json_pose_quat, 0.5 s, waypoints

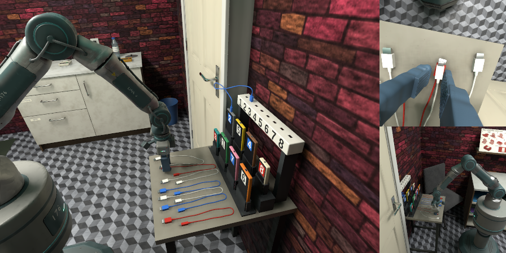R 579 106 752, 0 5 -100, 13 99 5, 21. Base. Camera 559 -602 1360, 15 84 -52, 97 -22 -6
{"arm": {"position": [0.579, 0.106, 0.752], "rotation": [0.000, -0.063, -0.998, -0.024], "gripper": 0.021}, "base": [0.000, 0.000, 0.000]}

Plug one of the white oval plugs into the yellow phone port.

{"arm": {"position": [0.579, 0.106, 0.748], "rotation": [0.002, -0.063, -0.998, -0.024], "gripper": 0.000}, "base": [0.000, 0.000, 0.001]}
